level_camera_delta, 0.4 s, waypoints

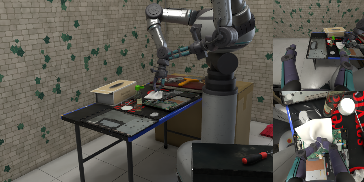R 85 359 1261, -24 94 -24, -72 -1 69, 0, tips 0 -1 95, 8 2 99, -8 14 95. L 137 150 944, -73 38 56, 64 9 77, 83, tips 0 50 96, 8 -49 97, -8 -49 97. Camera 448, -1 28 96, 100 4 0

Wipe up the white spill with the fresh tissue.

R485521424499492499500t500506497i500488494m500500500
